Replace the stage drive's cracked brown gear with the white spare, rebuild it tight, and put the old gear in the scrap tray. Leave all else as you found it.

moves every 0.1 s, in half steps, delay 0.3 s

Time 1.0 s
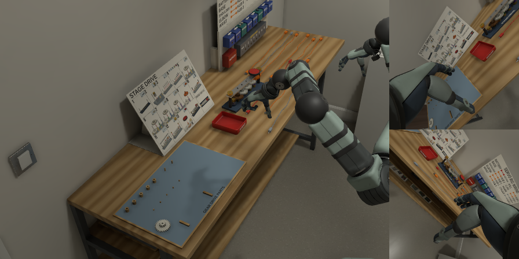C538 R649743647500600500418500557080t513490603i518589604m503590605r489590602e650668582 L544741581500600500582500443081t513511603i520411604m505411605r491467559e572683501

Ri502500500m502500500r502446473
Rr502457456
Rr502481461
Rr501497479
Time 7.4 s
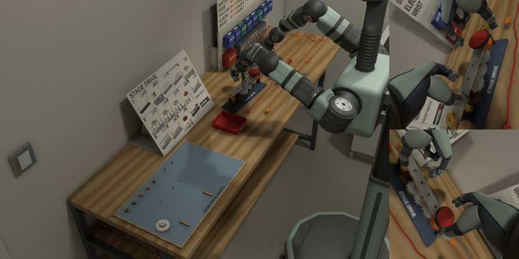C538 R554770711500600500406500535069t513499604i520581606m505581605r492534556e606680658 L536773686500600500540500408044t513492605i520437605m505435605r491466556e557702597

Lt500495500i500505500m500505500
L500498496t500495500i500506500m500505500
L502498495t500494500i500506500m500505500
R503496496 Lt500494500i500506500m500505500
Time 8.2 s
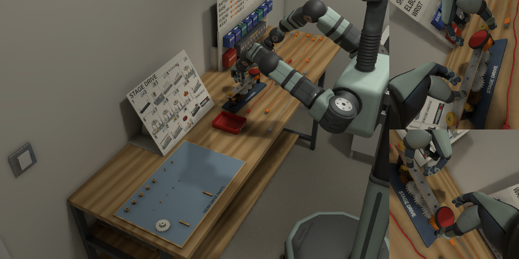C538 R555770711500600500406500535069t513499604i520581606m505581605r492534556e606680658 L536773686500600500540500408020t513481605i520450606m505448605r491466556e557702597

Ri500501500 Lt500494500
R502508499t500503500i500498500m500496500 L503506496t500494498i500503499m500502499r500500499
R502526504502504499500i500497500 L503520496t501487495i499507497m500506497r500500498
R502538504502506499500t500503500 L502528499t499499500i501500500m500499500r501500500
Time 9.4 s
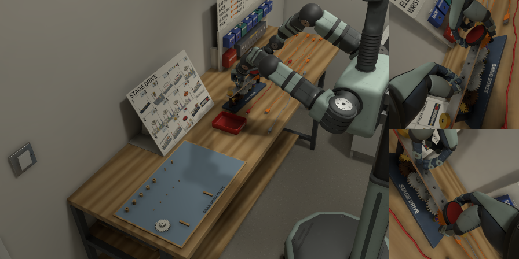C538 R555779712500600501407500538059t512505605i520578605m505575605r491534555e604685660 L536777686499600501540501408001t512467604i519453605m505453605r491466556e557705597

Rt500504500i500494500m500495500 Lt500505501
hold
Rt500504500i500495500m500495500 Lt500505501
Rt500504500i500495500m500495500 Li501497501
Ri500495500m500495500 Lt500505502
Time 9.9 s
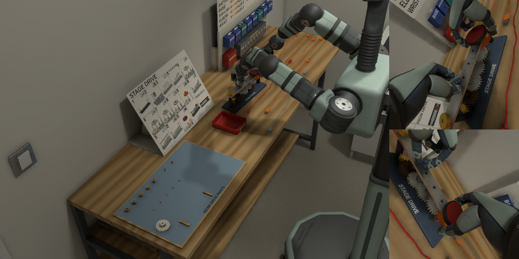C538 R555779712500600501407500538057t512504605i520574605m505574605r492534556e604685660 L536777686499600501540501408002t513467604i520453605m505452605r491466556e557705597

Rt500504500i500495500m500495500
Rt500504500i500495500m500495500 Lt500506502i501496501
Rt500499500i500501500m500495500
Ri500501500m500495500
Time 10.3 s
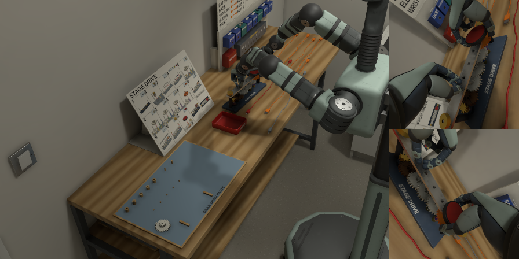C538 R555779712500600501407500538047t512508605i520567605m505568605r492534556e604685660 L536777686499600501540501408002t513468604i520454605m505452605r491466556e557705597

Rm500495500
Rm500495500 Lt500507501i500497500
Rm500495500 Lt500508501
R501492497t501507500i500497500m500497499r500500499
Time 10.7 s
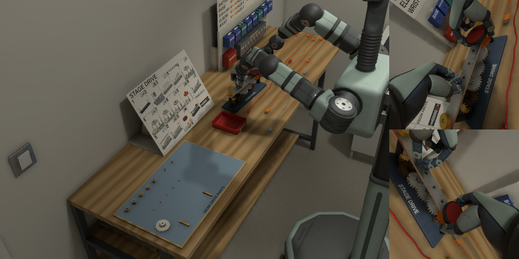C538 R555779712500600501407500538043t512508605i520567605m505562605r492534556e604685660 L536777686499600501540501408003t513467604i520452605m505452605r491466556e557705597

R501484497t501519498i499492499m500493497r500500497
R501480497t502529494i499487498m500489495 Lt500497499i499502499m500502499r500500499
R501478497500500500500t502528494i499487498m500487495 Lt501486495i499507498m500507497r500500497
R501480497t502528493i499485497m500485495r500500498 Lt503477490i498512496m499511495
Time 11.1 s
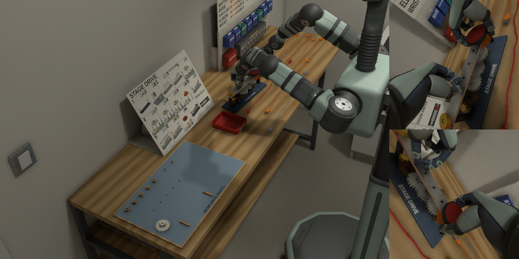C538 R555779712500600501407500538042t513508605i520566605m505559606r492534556e604685660 L535777686499600501540501408004t513468604i520451605m505452605r491466556e557705597

R499480498r500500498 Lt503476488i498511495m499511494
R499486498t501526493r500500498 Lt503483491i498508496m500507496r500500498
Rr500500498 Lt500510504i501496502m501494503r500500502
R501498497 Lt500511504r500500503
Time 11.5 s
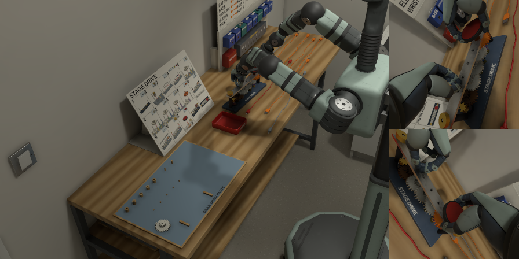C538 R555775712500600501407500538034t513514604i520563605m506557604r492534553e605682659 L536778686499600501540501408000t513461601i519456604m505457603r491466553e557705597

Rr500500498
hold
Lt500506502i500496502
R500500500r500501498 Lt500507502m501497501
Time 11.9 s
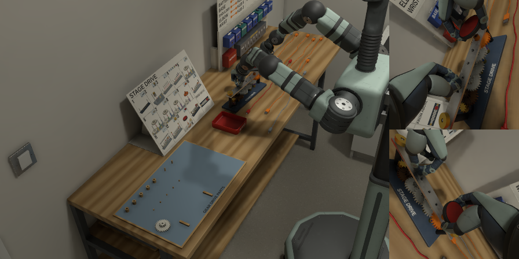C538 R555773712500600501407500538033t512514604i520562604m506557604r492534550e606681659 L536777686499600501540501408000t513463603i519455604m505455604r491466554e557705597

Lt500507502i501495502
Lt500507502i501494501
Lt500507502
Rt503526494r500501499 Lt500508502i501494501
Lt500508502i501495501m500498501
R498486501500502500500 L504494494497504499500t500513502i501492501m500495501
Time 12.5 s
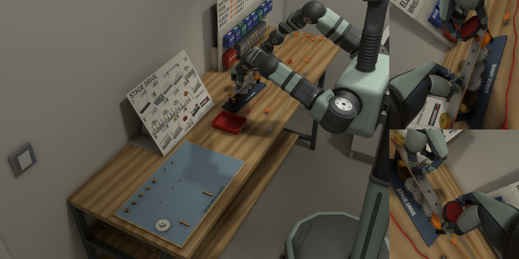C538 R555773712500600501407500538033t512514604i520562604m506557604r492535547e606681659 L536777686499600501540501408001t513466604i519454605m506452605r491466556e557705597

R493464503500506500500 L504470494497510499500t500518501i500488501m500490501
R472458520500512500500 L506450480500518500500t500516500i500489500m500489500
R444470540500520500500 L515444453502528499500t500508499m500490499
R424484554500524500500 L523460427500532500500i500495499m500493499e456456426
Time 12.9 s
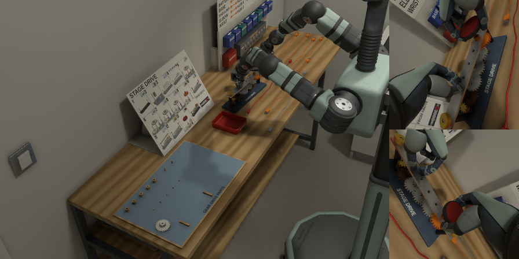C538 R555772712500600501408500538034t513513604i520562604m506557604r491536546e606681659 L536777686500600500539500408010t513471605i520448606m506450606r491466556e557704597

R415494558501524502500 L530480410500534500500t500500499i500498499
R426522553501524502500 L534494404499534498500
R445554542503528501500 L537498401499534498500
R468578526503528501500 L535500406499530498500
